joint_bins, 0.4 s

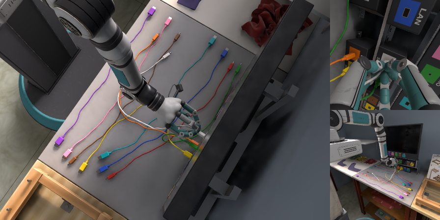R joints 3 82 91 -3 -65 37, 739 -25 133, 95 -1 -32, 25 -60 76, 6, tips 0 -13 145, 8 -3 143, 6 9 142, -6 6 141, -14 -4 143. Torso joints 915. Base. Camera 748 -244 1274, -11 19 -98, 85 53 1

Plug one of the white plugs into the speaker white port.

128 116 143 128 137 128 57 128 113 132 145 122 134 136 140 134 118 142 134 115 123 134 128 128 128 128
